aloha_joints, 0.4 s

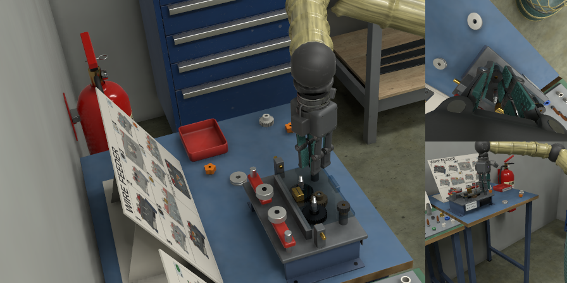R joints 115 46 82 99 -72 -97 -134, 736 -212 130, 0 0 -100, -13 99 0, 20. Torso joints 444. Camera 1400 611 1009, -37 -70 -61, -84 53 -11
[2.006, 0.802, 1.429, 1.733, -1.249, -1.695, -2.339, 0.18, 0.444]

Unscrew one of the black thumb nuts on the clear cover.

[1.990, 0.804, 1.450, 1.734, -1.256, -1.705, -2.693, 0.00, 0.445]
